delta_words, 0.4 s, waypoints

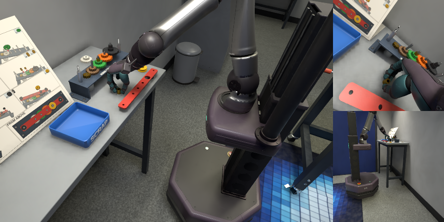R -125 520 656, 0 100 0, -92 0 39, 12, tips 15 32 124, 24 59 125, 6 59 125, -10 42 56, -22 42 51. Base. Camera 1357, 7 68 73, 99 -10 0

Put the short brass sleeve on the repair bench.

R right 0 open 13t500495500i500508500m500508500r500498508l501498507 B500500500
